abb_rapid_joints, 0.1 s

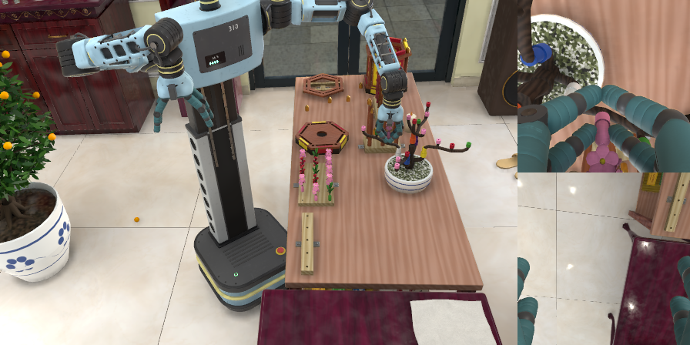R joints 131 56 -108 95 114 -105 -23, 455 -287 570, 0 0 -100, 47 88 0, 112, tips 19 -66 131, 19 66 131, -19 66 131, -19 -66 131. L joints 84 70 -114 87 89 -60 63, 449 428 198, 0 1 -100, -72 -69 0, 0, tips 19 5 130, 19 -8 130, -19 -12 131, -19 11 131. Torso joints 867. Base. Camera 1416 -566 1197, -69 34 -64, 51 86 -9
T_ROB_R: MoveAbsJ [130.9,56.2,-107.7,95.2,113.7,-104.6,-23.1], vmax, fine, tool0;
T_ROB_R: g_MoveTo 111.7;
T_ROB_R: Set_thumb [18.6,-65.9,131.1];
T_ROB_R: Set_index [18.6,65.7,131.2];
T_ROB_R: Set_middle [-18.6,65.7,131.2];
T_ROB_R: Set_ring [-18.6,-65.7,131.2];
T_ROB_L: MoveAbsJ [83.8,69.6,-113.8,87.4,88.6,-60.5,62.7], vmax, fine, tool0;
T_ROB_L: g_MoveTo 0.0;
T_ROB_L: Set_thumb [18.6,4.7,130.5];
T_ROB_L: Set_index [18.6,-8.3,130.5];
T_ROB_L: Set_middle [-18.6,-12.5,130.9];
T_ROB_L: Set_ring [-18.6,10.9,130.9];
Set_torso [866.8];
Set_base [0.0,0.0,0.0];

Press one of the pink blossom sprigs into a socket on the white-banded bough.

T_ROB_R: MoveAbsJ [130.8,55.9,-107.7,94.9,113.8,-104.6,-23.1], vmax, fine, tool0;
T_ROB_L: MoveAbsJ [82.7,68.8,-114.0,86.2,88.9,-59.3,62.4], vmax, fine, tool0;
T_ROB_L: Set_thumb [18.7,2.5,128.9];
T_ROB_L: Set_index [18.6,-5.1,128.6];
T_ROB_L: Set_middle [-18.6,-7.1,129.2];
T_ROB_L: Set_ring [-18.6,5.9,128.8];
